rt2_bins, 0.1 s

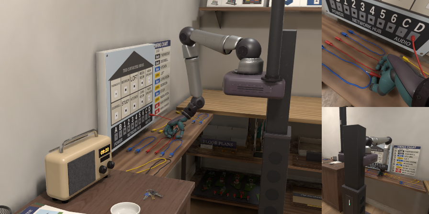R 419 -10 3, -6 39 -92, 99 16 0, 12, tips 17 28 106, 18 66 108, 6 43 74, -10 40 66, -21 39 60. Base. Camera -117 1757 624, 32 -92 -24, -94 -33 1

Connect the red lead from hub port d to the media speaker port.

0 128 128 127 128 128 128 224 128 128 128 128 128 128 128 128 128 128 128 128 128 128 128 128 128 128
